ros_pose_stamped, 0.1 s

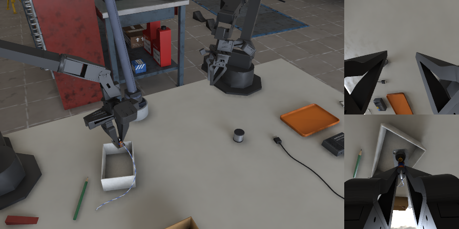R 196 -152 914, 23 0 -97, -6 100 -1, 10. L 177 208 982, 10 -28 -96, -81 54 -24, 51. Camera 775 -370 1482, -64 45 -62, 57 82 0
right_pose: {position: {x: 0.1965, y: -0.1516, z: 0.9142}, orientation: {x: -0.030, y: 0.993, z: -0.002, w: 0.114}}
right_gripper: {position: 0.0102}
left_pose: {position: {x: 0.1771, y: 0.2083, z: 0.9819}, orientation: {x: 0.457, y: -0.877, z: 0.147, w: 0.020}}
left_gripper: {position: 0.0507}

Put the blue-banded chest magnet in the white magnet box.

right_pose: {position: {x: 0.1937, y: -0.1568, z: 0.9056}, orientation: {x: -0.015, y: 0.993, z: -0.004, w: 0.115}}
right_gripper: {position: 0.0068}
left_pose: {position: {x: 0.1771, y: 0.2083, z: 0.9819}, orientation: {x: 0.457, y: -0.877, z: 0.148, w: 0.020}}
